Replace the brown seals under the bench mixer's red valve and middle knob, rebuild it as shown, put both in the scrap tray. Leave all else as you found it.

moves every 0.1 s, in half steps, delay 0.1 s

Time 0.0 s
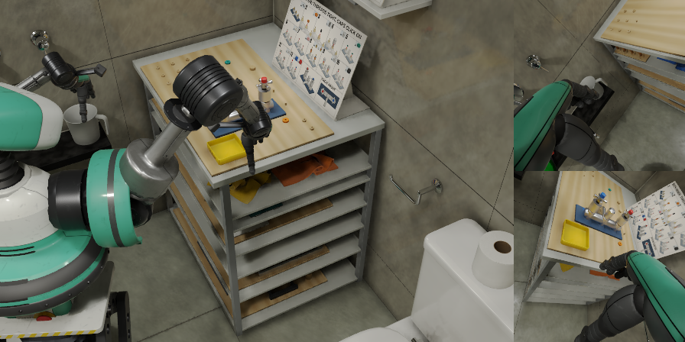C542 R486750549500600501496499600096t515488623i521606624m504606625r487607622l472604602e471644466 L366746602500600500505500400096t515512623i521394624m504394625r487393622l472396602e302718527

hold
B500499496
B500496486
B500492472
B500488458
B500485447
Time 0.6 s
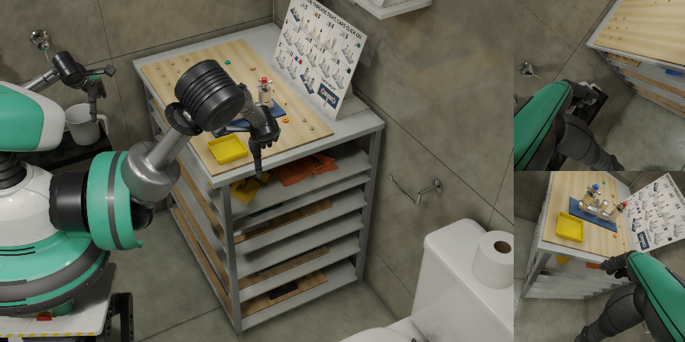C542 R493750542500600500502500600096t515488623i521606624m504606625r487607622l472604602e474644462 L377746602500600500499500400096t515512623i521394624m504394625r487393622l472396602e307718530

B500482438
B500480431
B500479428
L500498498 B499479427
B499480429
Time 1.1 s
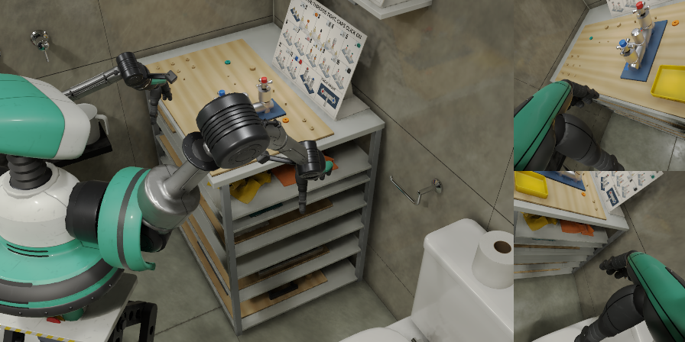C542 R522750509500600501527499596096t515488623i521606624m504606625r487607622l472604602e483644438 L425746596500600500475499403096t515512623i521394624m504394625r487393622l472396602e337718544

B500482435
B500484443
B500486454
B500490466
B500494480
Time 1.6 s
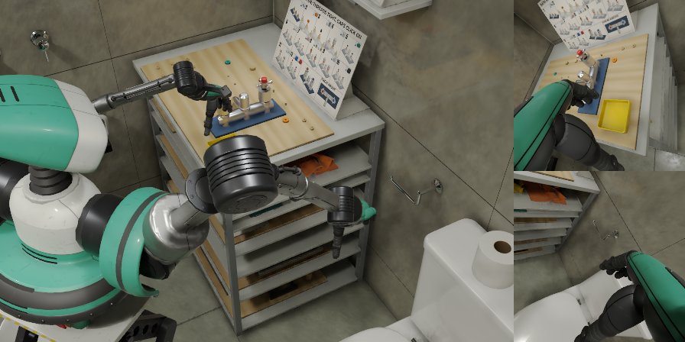C542 R540750475500600501547499588096t515488623i521606624m504606625r487607622l472604602e486644412 L463746581499600500454500411096t515512623i521394624m504394625r487393622l472396602e368718549

B502499491
B508507489
B517515478
B524521468
B528524463
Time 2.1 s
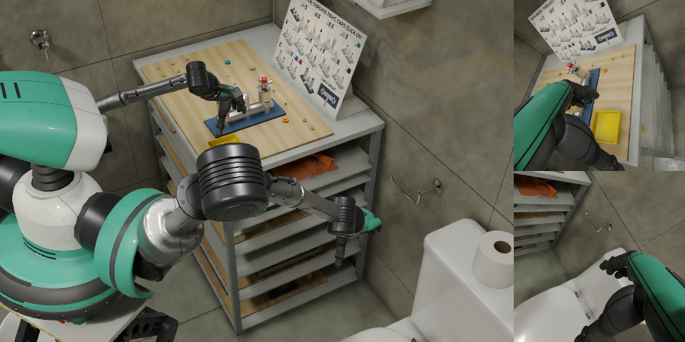C542 R540750470500600501553499585096t515488623i521606624m504606625r487607622l472604602e483644410 L472745581500600500448500414096t515512623i521394624m504394625r487393622l472396602e375718555

B529524463
B525521468
B517515477
B507506489
B502501497
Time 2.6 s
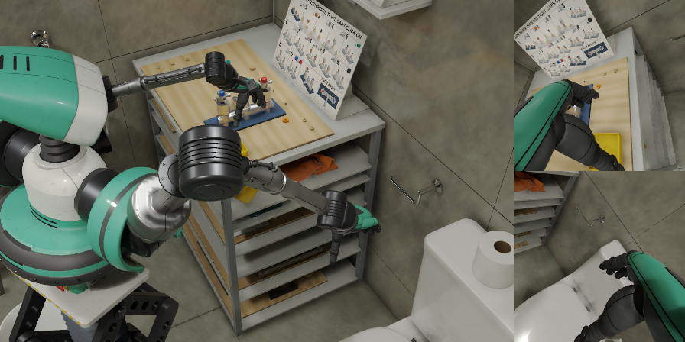C542 R539750471500600500562500578096t515488623i521606624m504606625r487607622l472604602e475644417 L483747590499600499439499421096t515512623i521394624m504394625r487393622l472396602e385718573

B501501499
B502502498
R498498506 B502502497
B503503496
B504504495
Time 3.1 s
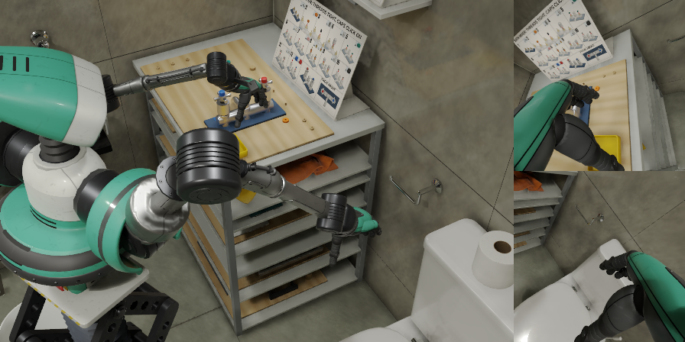C542 R539750470500600500563499578096t515488623i521606624m504606625r487607622l472604602e474644417 L485746589499600500438500421096t515512623i521394624m504394625r487393622l472396602e386718575

B505504493
B505504492
B506505492
B506506492
B507506491
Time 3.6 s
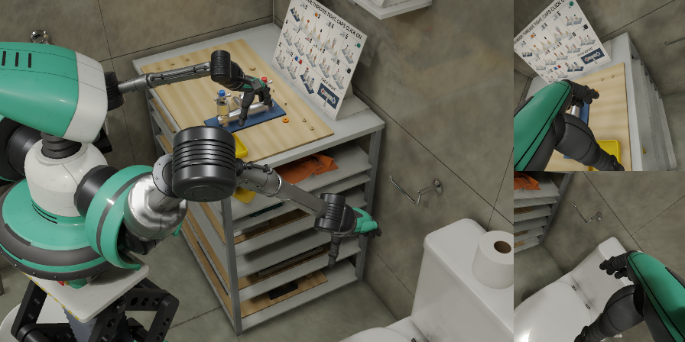C542 R539750469500600501565499576096t515488623i521606624m504606625r487607622l472604602e473644419 L488746590499600500436500423096t515512623i521394624m504394625r487393622l472396602e389718578

B507507490
B508507490
B508507489
B508507489
B508507489
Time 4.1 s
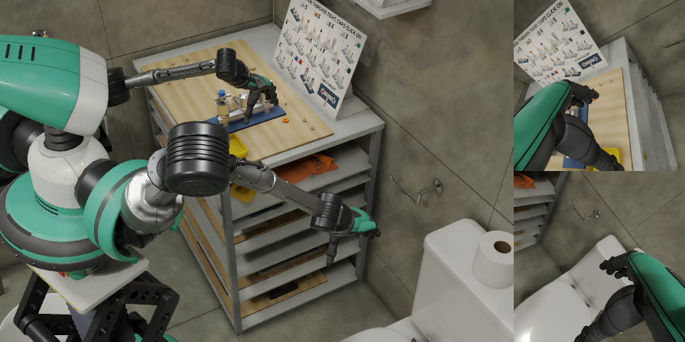C542 R538750469500600500568499573096t515488623i521606624m504606625r487607622l472604602e470644421 L492746591499600500433500426096t515512623i521394624m504394625r487393622l472396602e393718584

B508507489
B508507489
B508507490
B507506490
B507506490
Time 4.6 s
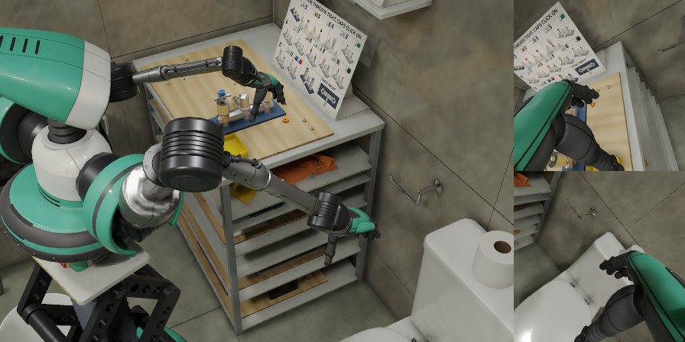C542 R538750469500600500571499571096t515488623i521606624m504606625r487607622l472604602e468644424 L496746593499600500430500428096t515512623i521394624m504394625r487393622l472396602e397718590

B507506491
B507506491
B506505492
B505505493
B504504494
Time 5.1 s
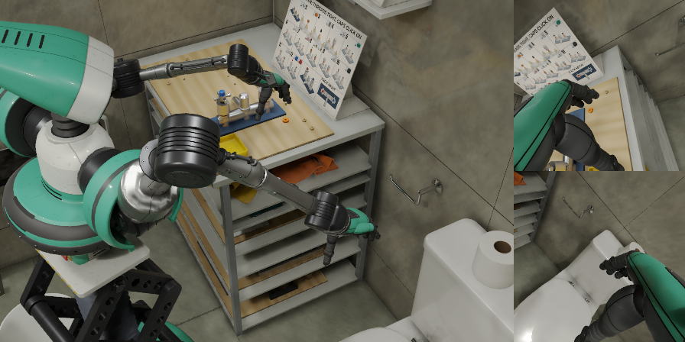C542 R538750469500600500573499568096t515488623i521606624m504606625r487607622l472604602e466644426 L500746594499600500428500431096t515512623i521394624m504394625r487393622l472396602e401718594

B504504494
B504503495
B503502496
B502501498
hold
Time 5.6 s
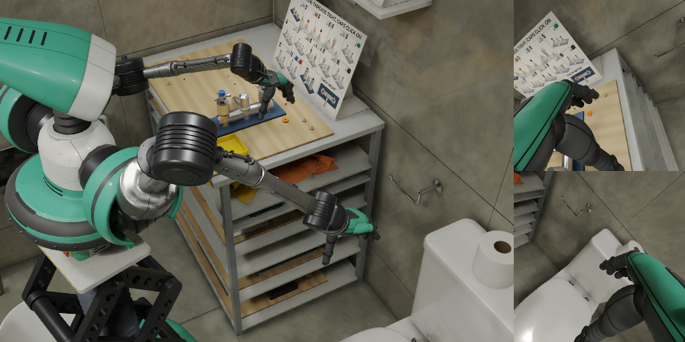C542 R538750469500600500574500567096t515488623i521606624m504606625r487607622l472604602e465644427 L502746595499600500427500432096t515512623i521394624m504394625r487393622l472396602e403718597

hold
B500501499
hold
hold
B501501499
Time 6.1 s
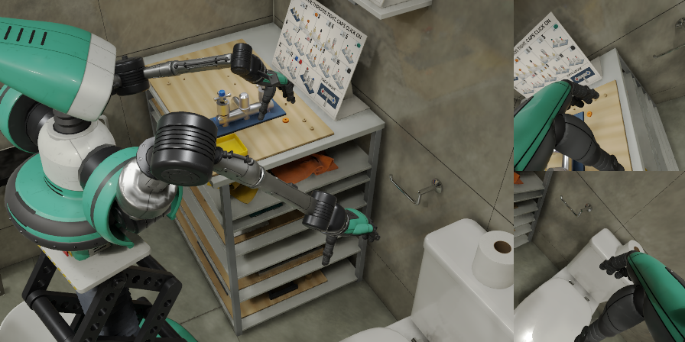C542 R537750469500600500574499567096t515488623i521606624m504606625r487607622l472604602e465644427 L502746595499600500426500432096t515512623i521394624m504394625r487393622l472396602e404718597

B502501498
B502501498
B502502498
B502502497
B502502496
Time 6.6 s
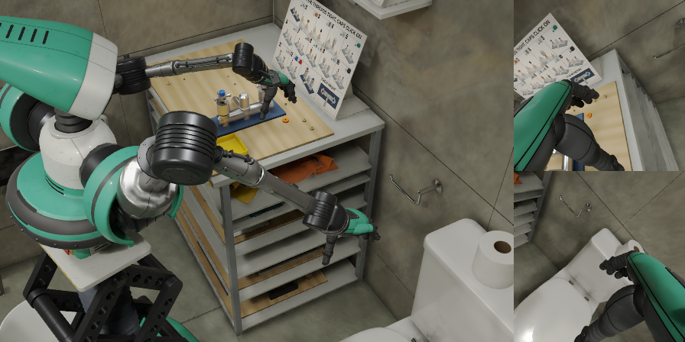C542 R538750469500600500575499566096t515488623i521606624m504606625r487607622l472604602e465644428 L503746595499600500426500433096t515512623i521394624m504394625r487393622l472396602e404718598

B502502496
B503502497
B503502496
B503503496
B503503496
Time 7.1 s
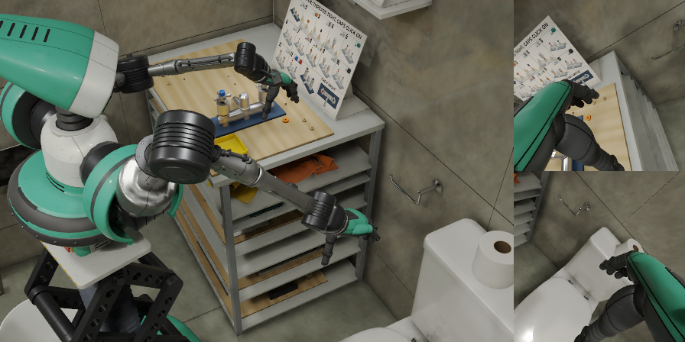C542 R537750469500600500576499565096t515488623i521606624m504606625r487607622l472604602e464644428 L505746595499600500425500434096t515512623i521394624m504394625r487393622l472396602e406718600

B503503495
B504503495
B504504495
B504504495
B504503495
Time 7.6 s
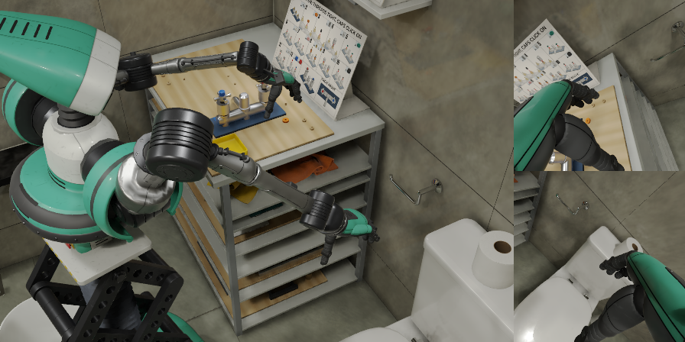C542 R537750469500600500577499564096t515488623i521606624m504606625r487607622l472604602e463644430 L507746596499600500424500435096t515512623i521394624m504394625r487393622l472396602e408718602

B504503495
B504504494
B504504494
B504503494
B504503495
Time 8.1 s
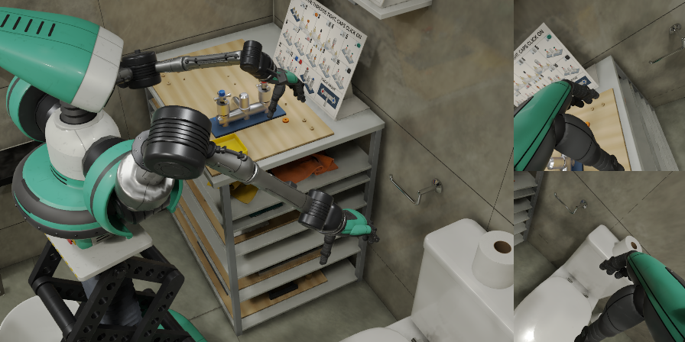C542 R537750469500600500578499562096t515488623i521606624m504606625r487607622l472604602e462644431 L509746596499600500422500437096t515512623i521394624m504394625r487393622l472396602e411718604

B499499502
hold
hold
hold
hold
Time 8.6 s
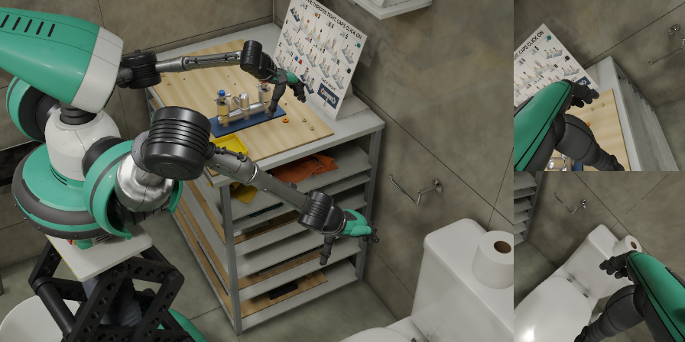C542 R537750468500600501578499562096t515488623i521606624m504606625r487607622l472604602e462644431 L509746596500600500422500437096t515512623i521394624m504394625r487393622l472396602e411718605

hold
hold
hold
hold
hold
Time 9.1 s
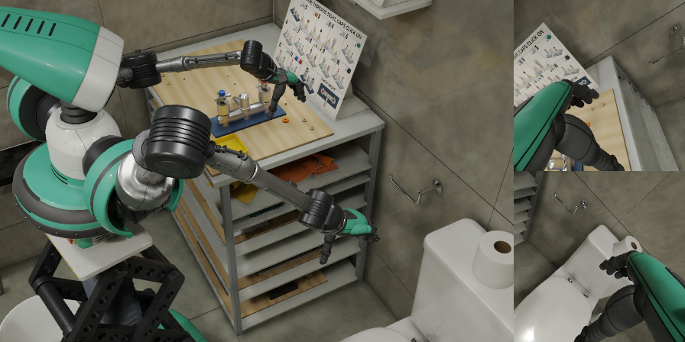C542 R537750469500600500578499562096t515488623i521606624m504606625r487607622l472604602e462644431 L509746596499600500423500437096t515512623i521394624m504394625r487393622l472396602e411718605

hold
hold
hold
hold
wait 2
B498498503
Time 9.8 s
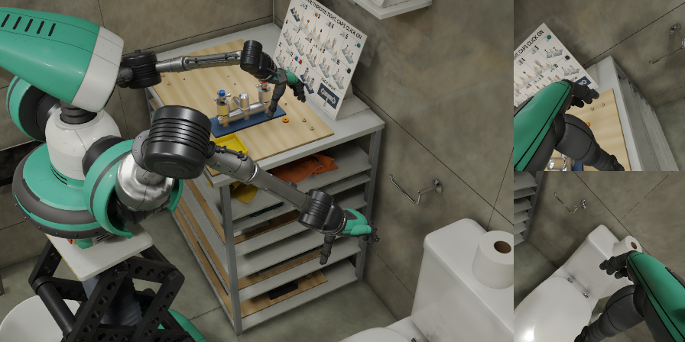C542 R537750468500600500578499562096t515488623i521606624m504606625r487607622l472604602e462644431 L509746596499600500423500437096t515512623i521394624m504394625r487393622l472396602e411718605

B496497505
B496497505
B498498504
B503501499
B509502497
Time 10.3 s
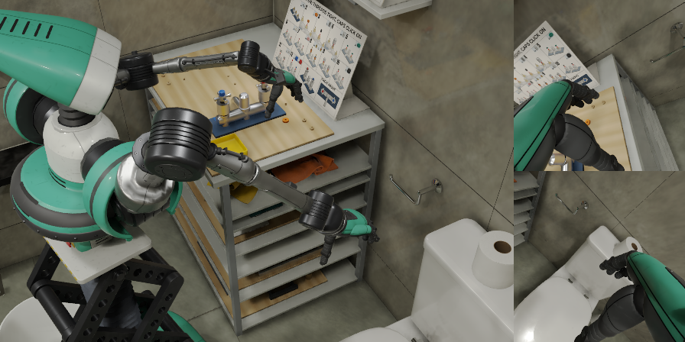C542 R537750468501600501577499563096t515488623i521606624m504606625r487607622l472604602e463644431 L508746596500600500423500436096t515512623i521394624m504394625r487393622l472396602e409718603

B517500498
B524499500
B530500500
B533500500
B533499500
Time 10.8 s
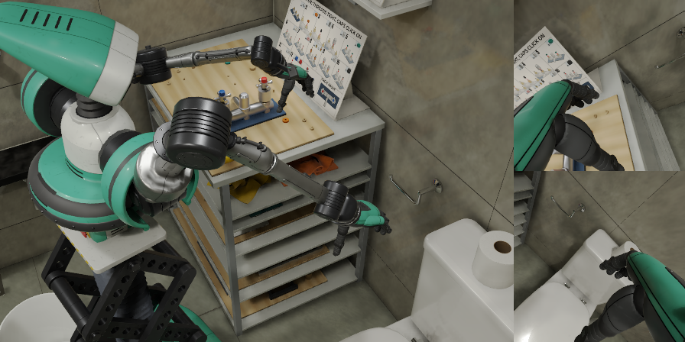C542 R546750476500600501578499563096t515488623i521606624m504606625r487607622l472604602e470644437 L518746603500600500423500436096t515512623i521394624m504394625r487393622l472396602e417718610

B530499500
B525500500
B517500500
B508500500
hold
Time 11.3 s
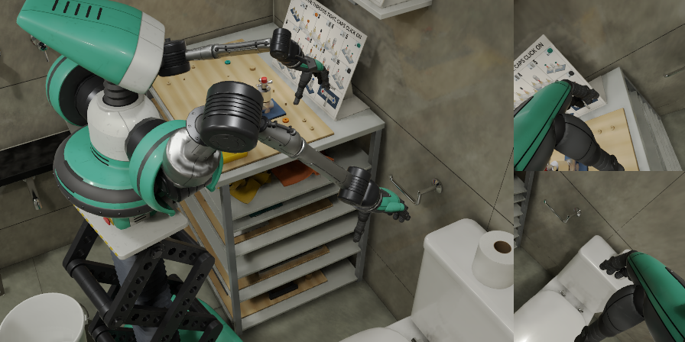C542 R557750485500600500578500563096t515488623i521606624m504606625r487607622l472604602e481644446 L529746612499600500423499436096t515512623i521394624m504394625r487393622l472396602e429718619

hold
hold
hold
hold
hold
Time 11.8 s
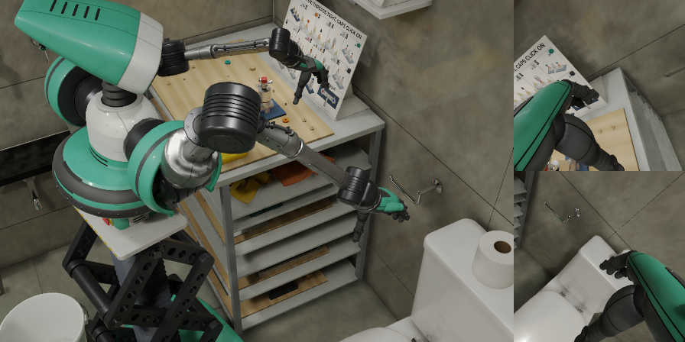C542 R556750484500600500578499563096t515488623i521606624m504606625r487607622l472604602e482644446 L528746612499600500423500436096t515512623i521394624m504394625r487393622l472396602e429718619

hold
hold
hold
R500506500 L500498500
R500514502e502512502 Le502506502
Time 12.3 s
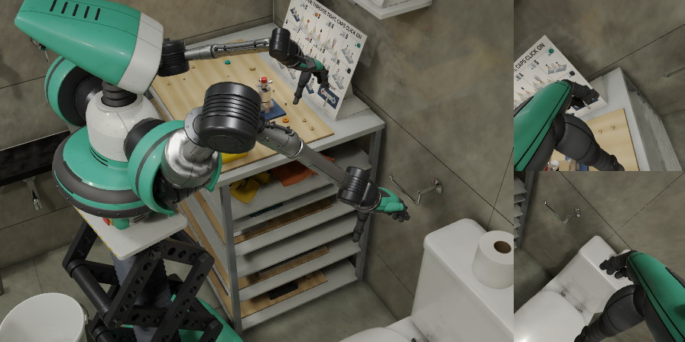C542 R556750484501600500578499563096t515488623i521606624m504606625r487607622l472604602e482644446 L528746612500600500423500436096t515512623i521394624m504394625r487393622l472396602e429718619

R500520500e500520504 L500498500e506514504
R500524500e498526504 Le508518505
R500526500e498530502 L500494500e508518505
R500532500e498536500 Le510520507
R500536500e498540500 Le512522507
